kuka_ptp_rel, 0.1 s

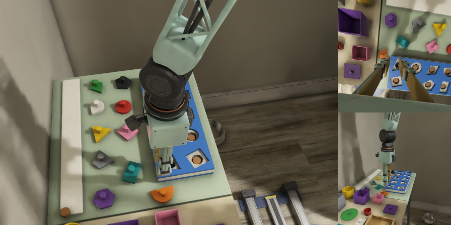R joints 30 35 125 4 18 -33, 577 -308 866, 5 -1 -100, -1 -100 1, 34. Torso joints 92. Camera 639 133 1644, -11 -61 -79, -98 19 0

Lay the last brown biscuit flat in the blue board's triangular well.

PTP_REL {A1 -1.40, A2 0.74, A3 -2.18, A4 -0.64, A5 1.14, A6 2.07}
